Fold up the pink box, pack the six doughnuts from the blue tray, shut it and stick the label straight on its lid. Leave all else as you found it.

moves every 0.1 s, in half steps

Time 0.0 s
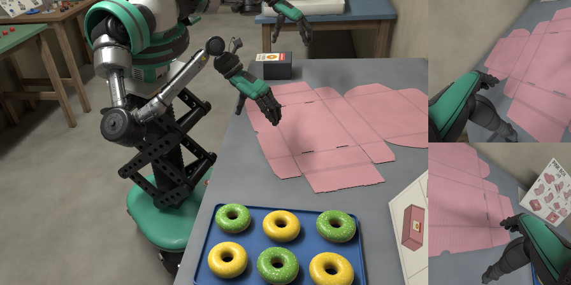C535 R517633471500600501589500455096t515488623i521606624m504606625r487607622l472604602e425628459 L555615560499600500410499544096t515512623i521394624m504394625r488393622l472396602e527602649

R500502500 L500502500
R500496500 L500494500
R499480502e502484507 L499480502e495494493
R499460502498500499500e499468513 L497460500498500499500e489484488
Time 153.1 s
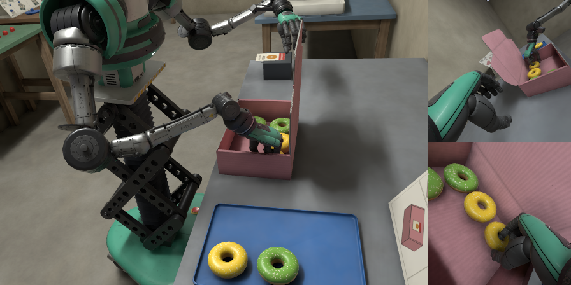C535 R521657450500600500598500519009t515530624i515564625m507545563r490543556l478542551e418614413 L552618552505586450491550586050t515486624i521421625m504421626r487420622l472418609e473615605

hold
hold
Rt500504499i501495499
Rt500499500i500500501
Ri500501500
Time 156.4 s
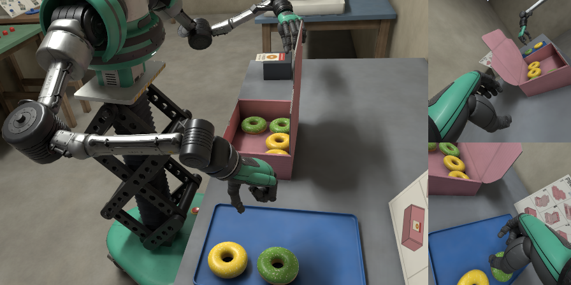C535 R505635383500600500589500546025t515519624i515574625m506544574r490541566l479539560e406589396 L552618552505587450491550586050t515486624i521421625m504421626r487420622l472418609e473615605

R442520427500484500500
R457514449499488502500
R479510476
hold
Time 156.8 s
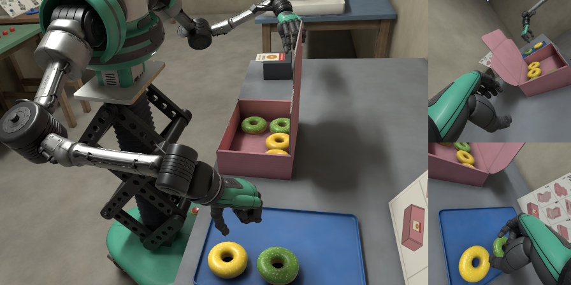C535 R498637374500600500586500552025t515519624i515574625m506544574r490541566l479539560e404588396 L552618552505587450491550586050t515486624i521421625m504421626r487420622l472418609e473615605

hold
hold
R498540499
R497576497
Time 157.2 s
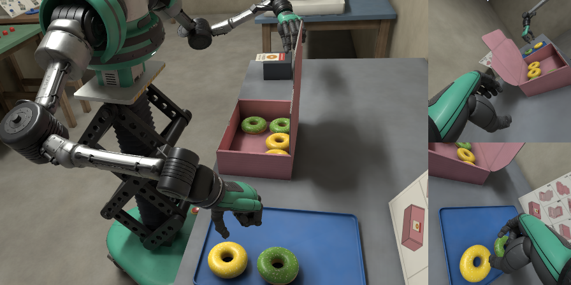C535 R498641374500600500586500552025t515519624i515574625m506544574r490541566l479539560e405589396 L552618552505586450491550586050t515486624i521421625m504421626r487420622l472418609e473615605

R498590499
R500574497
R500560500
R499548502
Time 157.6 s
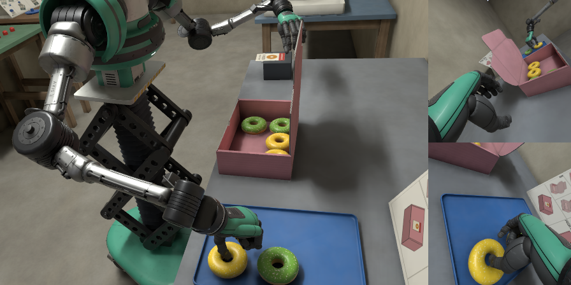C535 R498655374500600500586500552025t515519624i515574625m506544574r490541566l479539560e407596399 L552618552505587450491550586050t515486624i521421625m504421626r487420622l472418609e473615605

R500528500
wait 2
R500502500
hold
Rt500505500i500495500
Rt500511500i500489500
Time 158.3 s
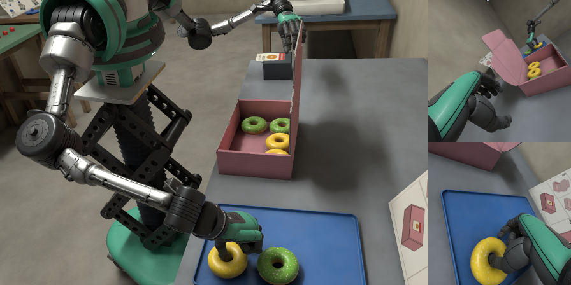C535 R498658374500600500586500552024t515520624i515573625m506544574r490541566l479539560e408597400 L552618552505587450491550586050t515486624i521421625m504421626r487420622l472418609e473615605

Rt500511500i500488500
Rt500501500i500494500l500500499
Rt500502499i500496498
Rt501507498i502493497m500500497r500500497l501500497
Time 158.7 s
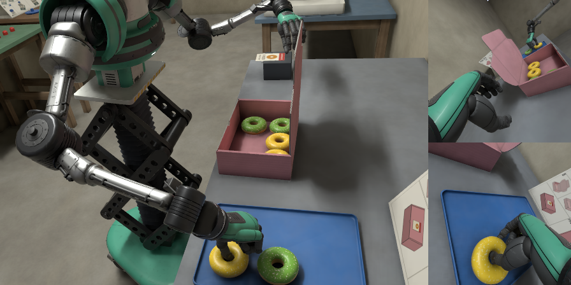C535 R498658374500600500586500551014t515525624i515565625m507544574r490541566l479539560e408597400 L552618552505587450491550586050t515486624i521421625m504421626r487420622l472418609e473615605

Rt501512497i501492497
Ri501492498m500500497r500500497l501501497
Rm500500497r500500497l501500497
Ri501491498m500500497l500500498
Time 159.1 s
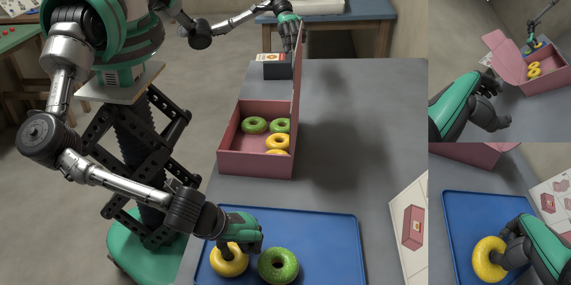C535 R498658374500600500586500551012t515528624i515565625m507544570r490541562l479539556e408597400 L552618552505587450491550586050t515486624i521421625m504421626r487420622l472418609e473615605

R500484500m500500497r500500497l500500498
R500454500m500500497l500500498
R500424503i502491498m500500497r500501497l500501498
R501412511
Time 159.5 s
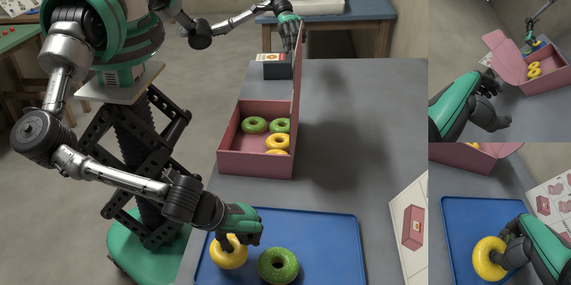C535 R498650374500600500586500551011t515528624i515564625m507544566r490541559l479539553e406594398 L552618552505587450491550586050t515486624i521421625m504421626r487420622l472418609e473615605

R505418531m500500497l500501498
R511434563t501510498m500501498r499501498e477472490
R517458592e480482496
R521480609e484494500
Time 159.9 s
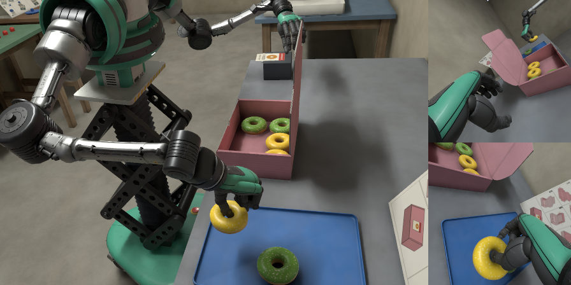C535 R500636385500600499586501551011t515529624i516564625m507545563r490542556l478540551e402588396 L552618552505587450491550586050t515486624i521421625m504421626r487420622l472418609e473615605

R523492613i501491498m500501499r500501499l500501499e493502502
R520498616e499504502
R522496618501500498500t501510498i501490497
R522498618
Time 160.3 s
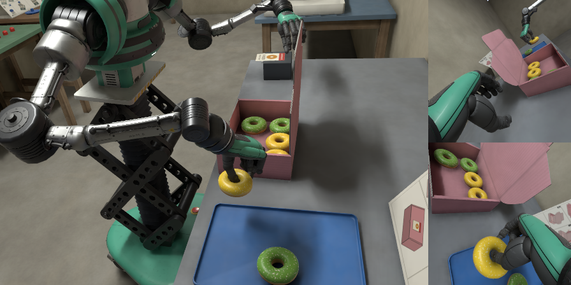C535 R504634409499600499586501551011t515529624i516564625m507546562r490543556l478541551e401589396 L552618552505587450491550586050t515486624i521421625m504421626r487420622l472418609e473615605

R523496616
R521496615
R521496615
R521498615
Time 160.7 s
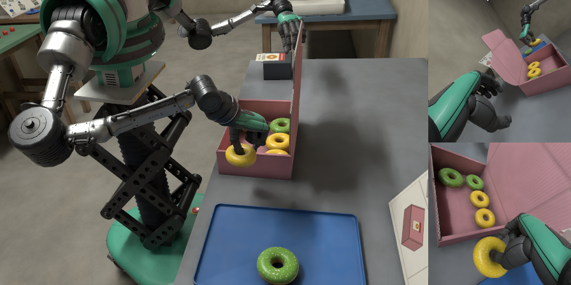C535 R508633432500600500586501552010t515529624i516563625m507546562r490543556l478541550e408593397 L552618552505587450491550586050t515486624i521421625m504421626r487420622l472418609e473615605

R523496616
R523496616
R521496615
R521496615501502498500
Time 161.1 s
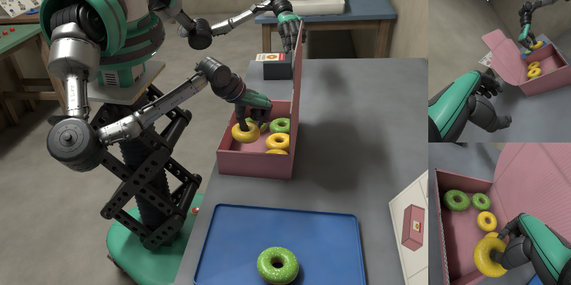C535 R513632456500600500586500552010t515529624i516563625m507546562r490543556l478541550e421604404 L552618552505587450491550586050t515486624i521421625m504421626r487420622l472418609e473615605

R521504612
R521518609
R517546587
R511578555
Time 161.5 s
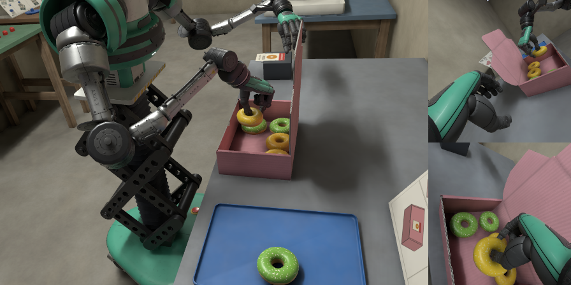C535 R517635477500600500586500551010t515529624i516563625m507546562r490543556l478541550e432613415 L552618552505587450491550586050t515486624i521421625m504421626r487420622l472418609e473615605

R504596525
R501594508
R499578502
R498560499
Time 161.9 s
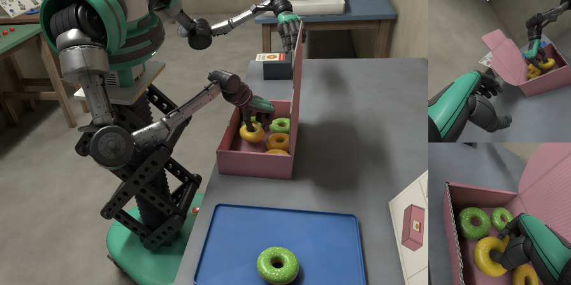C535 R517653481500600500586500551010t515529624i516563625m507546562r490543556l478541550e429617419 L552618552505587450491550586050t515486624i521421625m504421626r487420622l472418609e473615605

R501538498
hold
hold
R498502499
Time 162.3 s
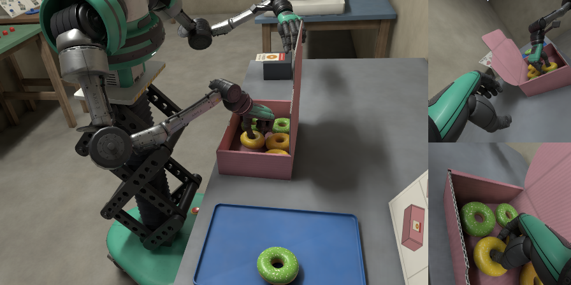C535 R518657481500600500586500551010t515530624i516563625m507546562r490543556l478541550e428618420 L552618552505587450491550586050t515486624i521421625m504421626r487420622l472418609e473615605

hold
hold
hold
Rt500505499i500496499
Rt499500500i500499500
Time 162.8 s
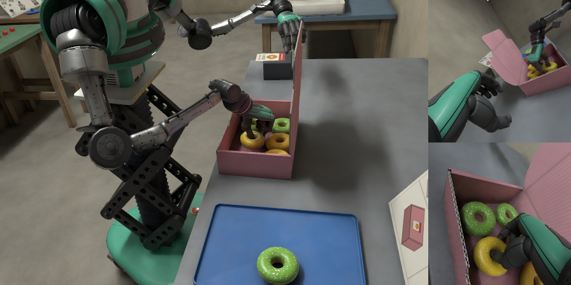C535 R518657481500600500586500551010t515529624i516563625m507546562r490543556l478541550e428618420 L552618552505587450491550586050t515486624i521421625m504421626r487420622l472418609e473615605

Rt500499500i500501500
Rt500498500i500501500
Rt500498500i500502500
Rt500497500i500503500
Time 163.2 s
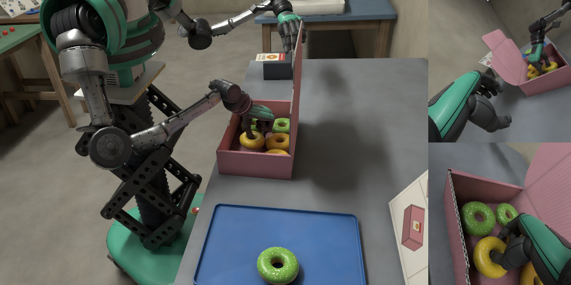C535 R518657481500600500586500551014t515527624i516566625m507546562r490543556l478541550e428618420 L552618552505587450491550586050t515486624i521421625m504421626r487420622l472418609e473615605

Rt500492500i500508500m500499504r500499504l500499503
Ri500508500m500499506
Rm500500506r500498507l501498506
Rm499500506r500499504l501499503
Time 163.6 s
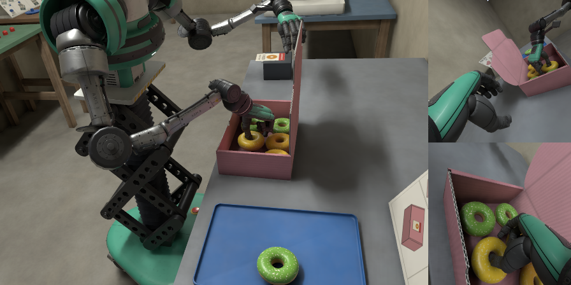C535 R518657481500600500586500551024t515520624i516574625m507545569r490541561l478540555e428618420 L552618552505587450491550586050t515486624i521421625m504421626r487420622l472418609e473615605

Rt500498500m499499505
Rt500499500m500499504r500500502l500500502
R500482500m500499503r500499503
R500448500r500500502
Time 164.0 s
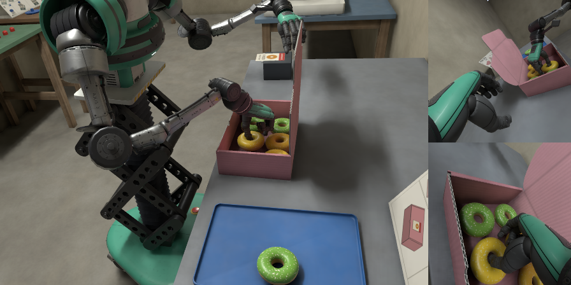C535 R518655481500600500586500551025t515519624i516574625m506543574r490540565l478539558e428618419 L552618552505587450491550586050t515486624i521421625m504421626r487420622l472418609e473615605

R500414500r500500502l501500502
R498398499
R494406479
R488430441499502502500
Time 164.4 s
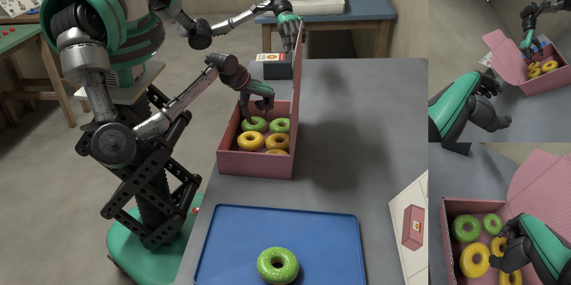C535 R517636478501600500586499551025t515519624i516574625m506543574r490540566l479539559e432614417 L552618552505586450491550586050t515486624i521421625m504421626r487420622l472418609e473615605

R480460408
R475484390500504500500e437460444
R471498384502504501500e424454447
R473502383502504501500e425446450
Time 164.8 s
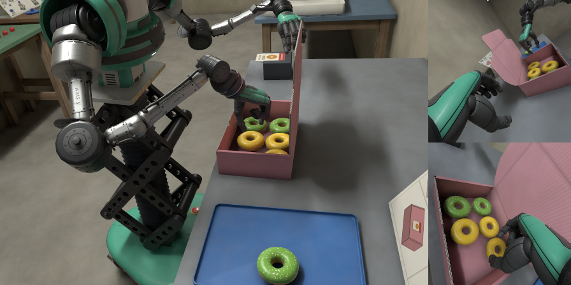C535 R512632456500600500587499549025t515519624i516574625m506543574r490540566l479539559e421606406 L552618552505586450491550586050t515486624i521421625m504421626r487420622l472418609e473615605

R474500381499504502500e429436454
R474502381499504502500e431434460
R476502383500504500500e438434467
R476502383500506500500e445438475
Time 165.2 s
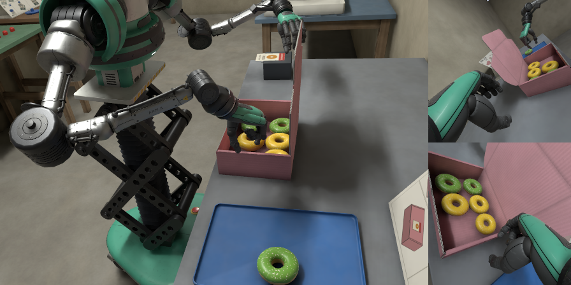C535 R507632432501600500589499546025t515519624i516574625m506543574r490540566l479539559e407593397 L552618552505586450491550586050t515486624i521421625m504421626r487420622l472418609e473615605

R483502383
R497500383499504502500
R514504382499504502500
R527502382
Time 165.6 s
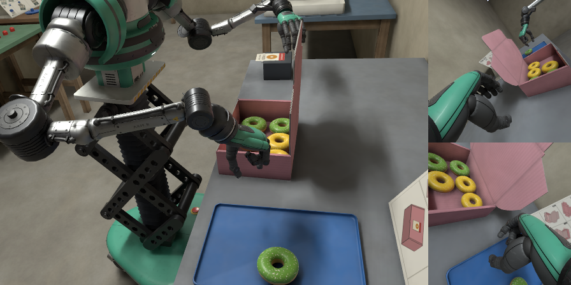C535 R507632408500600500590500543025t515519624i516574625m506543574r490540566l479539559e402586395 L552618552505586450491550586050t515486624i521421625m504421626r487420622l472418609e473615605

R535504384500504500500
R539506386500506500500
R542512385499506502500
R542518388499508502500
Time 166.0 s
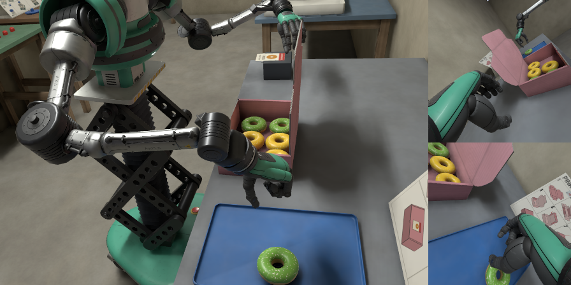C535 R516633385500600501592500540025t515519624i516574625m506543574r490540566l479539559e413590395 L552618552505587450491550586050t515486624i521421625m504421626r487420622l472418609e473615605

R540520394498508499500
R536520404498508499500
R527516430497506500500
hold
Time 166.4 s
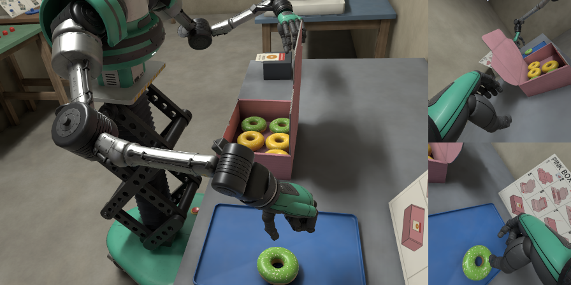C535 R522637368500600501593500536025t515519624i516574625m506543574r490540566l479539559e428592398 L552618552505587450491550586050t515486624i521421625m504421626r487420622l472418609e473615605

R504504493
hold
hold
R503542500
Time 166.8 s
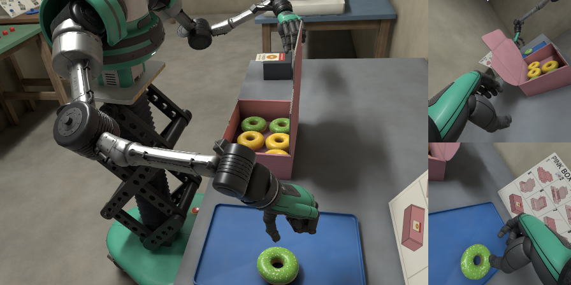C535 R523637368500600500593500536025t515519624i516574625m506543574r490540566l479539559e429591398 L552618552505587450491550586050t515486624i521421625m504421626r487420622l472418609e473615605

R507578498
R506592500
R504574498
R500560500
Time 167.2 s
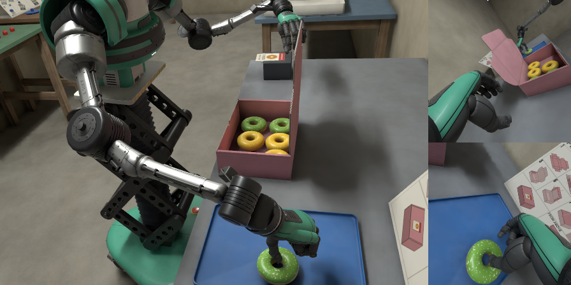C535 R524653368500600500593500536025t515519624i516574625m506543574r490540566l479539559e433596401 L552618552505587450491550586050t515486624i521421625m504421626r487420622l472418609e473615605

R500548500
R500530500
hold
hold
hold
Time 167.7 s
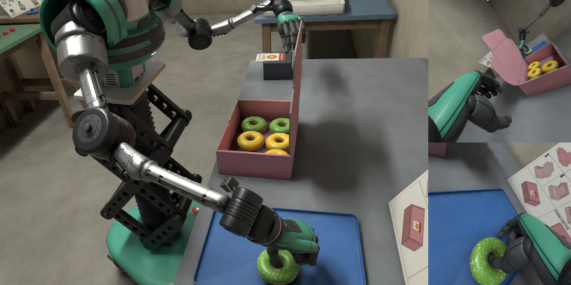C535 R524658368500600500593500536025t515519624i516574625m506543574r490540566l479539559e435598403 L552618552505587450491550586050t515486624i521421625m504421626r487420622l472418609e473615605

Rt500502500i499498500
Rt500508500i499493500
Rt500512500i500489500
Rt500511500i501488500
Rt500500499i500499500
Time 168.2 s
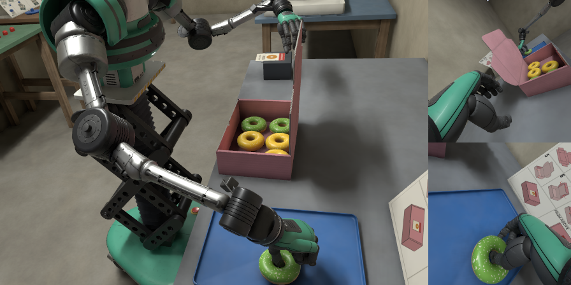C535 R524658368500600500593500536013t515527625i515567626m506543574r490540566l479539559e435598403 L552618552505587450491550586050t515486624i521421625m504421626r487420622l472418609e473615605

Rt501503498i501496498m500500499r500500499l500500499
Rt501508497i501491497m500500497r500500497l500500497
Rt501511498i501490497
Rm500500497r500500497l501500497
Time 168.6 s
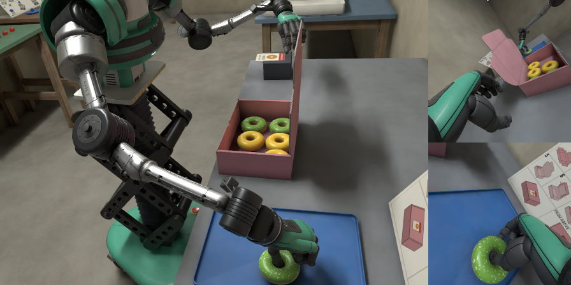C535 R524658368500600500593500536013t515527624i515566625m506543572r490540564l479539557e435598403 L552618552505587450491550586050t515486624i521421625m504421626r487420622l472418609e473615605

Rt500507499i500495499m500500497r500500497l501501498
R500496500t500503500i500497500m500500497l501501498
R500468500m500500497r500500497l500501498
R500436500m500500497r500501498
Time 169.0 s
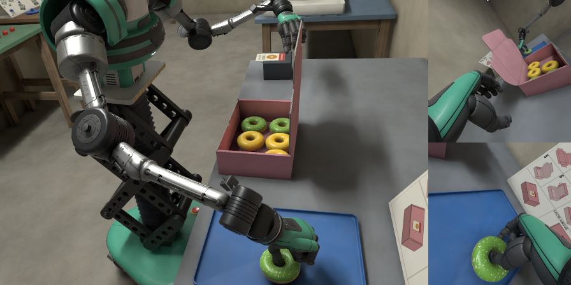C535 R524656368500600500593500536013t515527624i515566625m506543568r490540560l479540554e434597402 L552618552505587450491550586050t515486624i521421625m504421626r487420622l472418609e473615605

R499414507t501506499i501494499m500501498
R498410517i501495499
R494420546500498500500t501507499i501494499
R489438576500494500500t500508498i501493498r500501499
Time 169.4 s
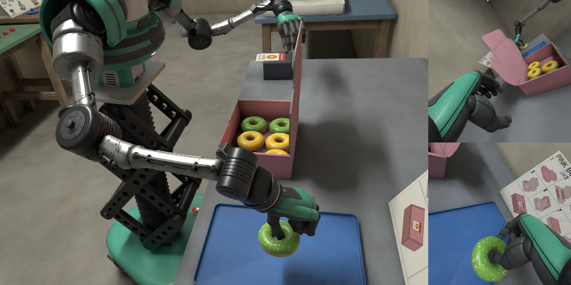C535 R523638371500600499593500536013t515527624i515566626m506544566r490541559l479541554e428593398 L552618552505587450491550586050t515486624i521421625m504421626r487420622l472418609e473615605

R484460603502492501500t500509498i501492498m500500499l500500499e442490487
R482476615503492500500t500510498i501490498m500500498r499501498l500501498e448490489
R478488619503494500500t501511497i501490497m500501497
R471492618502494501500t501512497i501488497r500501498
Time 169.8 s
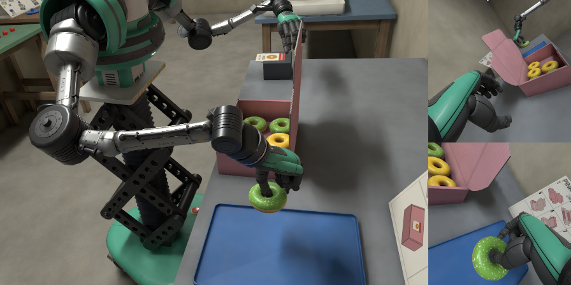C535 R520632393500600499591500540012t515528624i515565626m506545564r490542558l478541552e417591396 L552618552505586450491550586050t515486624i521421625m504421626r487420622l472418609e473615605

R459498613502494501500
R453500611t501511497i502489497l500500499
R458502612503496500500
R470502615500494500500
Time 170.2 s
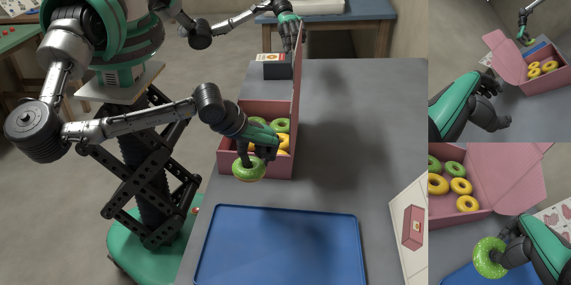C535 R511631416500600500590500543011t515529624i516564625m506545563r490543556l478542551e407588395 L552618552505586450491550586050t515486624i521421625m504421626r487420622l472418609e473615605

R489502618500494500500
R503502620502494501500
R512500620503492500500
R513502618501492498500t501509498i501491498
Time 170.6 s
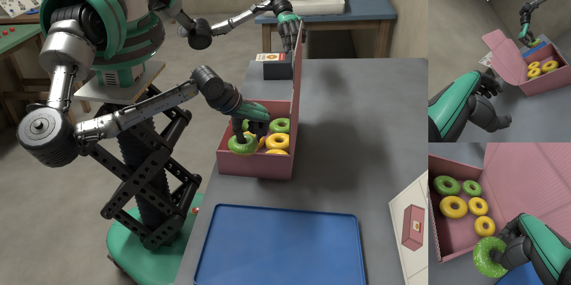C535 R510631440500600500588500547011t515529624i516564625m506545563r490543556l478542551e412594398 L552618552505587450491550586050t515486624i521421625m504421626r487420622l472418609e473615605

R513512615500494500500t501505499i500495499
R512528604500494500500t501504499i500496499m500499501r500500501l501500501
R507562568m500499502r500499502l501499502
R502592525t500505499i501495499
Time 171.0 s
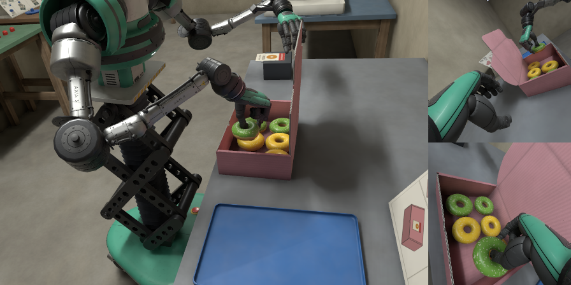C535 R513636460500600499586500551011t516529624i515565625m506544564r490542557l479541552e421605405 L552618552505587450491550586050t515486624i521421625m504421626r487420622l472418609e473615605

R497600500t500507498i501493498l500500501
R497590495t500508498i501492498m500501500r499501499l500501500
R498568496t500509498i501491498m500501499l500501499
R498548499t500510497i501490497r500501498
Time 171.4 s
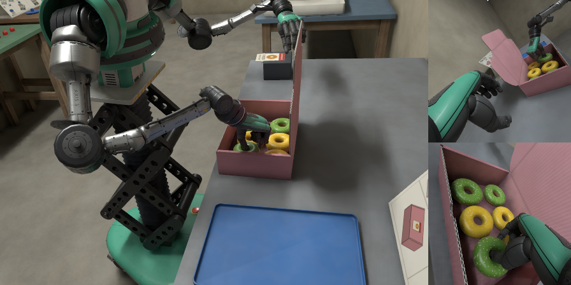C535 R512654460500600500586500551011t515529624i515564625m506545564r490543558l478542552e417609408 L552618552505587450491550586050t515486624i521421625m504421626r487420622l472418609e473615605

R500526500t501511497m500500499l500500499
Rt501507498i501493498m500500499
Rt501504499i501497499m500500501
Rr500499501l501499501
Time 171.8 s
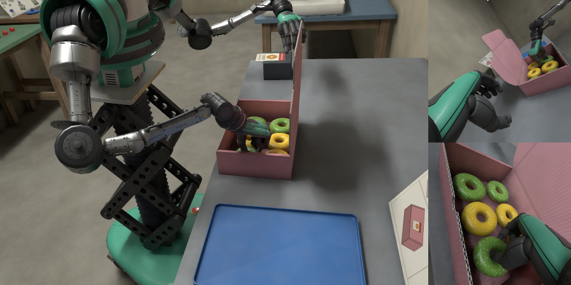C535 R512657460500600500586500551011t515529624i515564625m506545563r490543556l478542551e417609409 L552618552505587450491550586050t515486624i521421625m504421626r487420622l472418609e473615605

Rm500499502r500499502l501499502
R500502500t500502500i500498500m500500501r500500501l500500501
Rt499500500i500499500m500500499r500501499l500501499
Rt500499500i500501500
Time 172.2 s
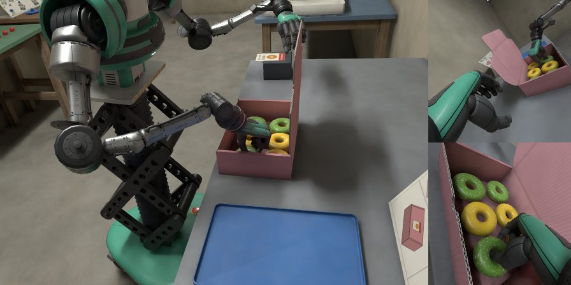C535 R512657460500600500586500551012t515528624i515565625m506545565r490543558l478541552e417609409 L552618552505587450491550586050t515486624i521421625m504421626r487420622l472418609e473615605

Rt500498500i500501500l500500499
Rt500498500i500502500
Rt500497500i500503500
Rt500493500i500507500m500499504r500499502l500500501
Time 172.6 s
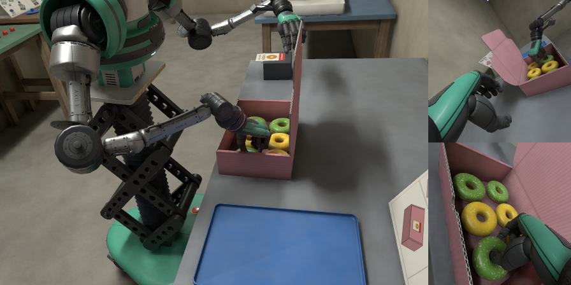C535 R512657460500600500586500551016t515526624i515568625m506545564r490543557l478541551e417609409 L552618552505587450491550586050t515486624i521421625m504421626r487420622l472418609e473615605

Rm500500506r499500504l501498505
Rm500500506r500498506
Rt500498500i500502500m500500506r500499503l500499502
Rr500500502l500500502
